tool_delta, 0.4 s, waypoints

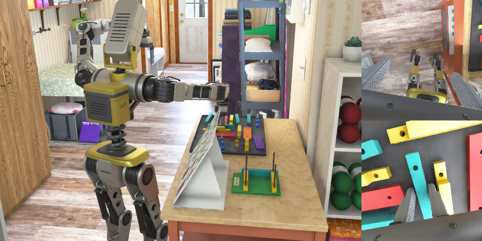R 216 764 2054, 0 100 0, -14 0 -99, 24. L -212 393 2070, 0 100 0, 86 0 -52, 110. Base. Camera 797, -1 34 94, 100 3 0

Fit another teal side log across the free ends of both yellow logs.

R500500487500500500476 B500500500
